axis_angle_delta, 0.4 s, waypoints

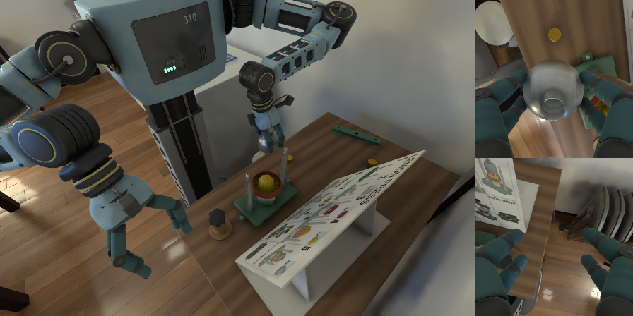R 444 -277 260, 49 10 -86, 20 -98 0, 69, tips 19 -43 131, 19 42 131, -19 43 131, -19 -42 131. L 304 135 146, 7 18 -98, 94 -35 0, 57, tips 19 36 131, 19 -37 131, -19 -39 131, -19 38 131. Base. Camera 655 -251 620, -56 40 -73, 64 76 -7

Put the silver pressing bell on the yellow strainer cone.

right position: 0.0 -0.1 0.0; rotation: 0.82 0.19 0.54 0.1; gripper: 6.9; thumb: 0.0 0.0 0.0; index: 0.0 0.1 0.0; middle: 0.0 0.0 0.0; ring: 0.0 -0.1 0.0
left position: 5.3 -8.7 2.8; rotation: -0.04 0.01 -1.00 5.5; gripper: 4.3; thumb: 0.0 -1.2 -0.2; index: 0.0 1.9 -0.3; middle: 0.0 2.2 -0.3; ring: 0.0 -2.1 -0.3
base: 0.0 0.0 0.0
